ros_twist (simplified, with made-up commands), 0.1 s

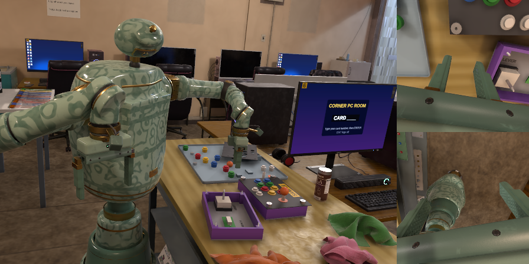R 274 -436 1111, 0 1 -100, -40 -92 -1, 110. L 393 249 973, 0 -1 -100, 47 -88 1, 36. Base. Camera 742 -1028 1463, -37 89 -27, 91 40 7

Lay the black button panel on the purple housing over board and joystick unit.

right_twist: {linear: {x: 0.000, y: 0.000, z: 0.000}, angular: {x: 0.00, y: 0.00, z: 0.00}}
right_gripper: {position: 0.110}
left_twist: {linear: {x: -0.058, y: 0.225, z: -0.003}, angular: {x: -0.05, y: -0.05, z: 1.31}}
left_gripper: {position: 0.036}
cmd_vel: {linear: {x: 0.000, y: 0.000}, angular: {z: 0.00}}
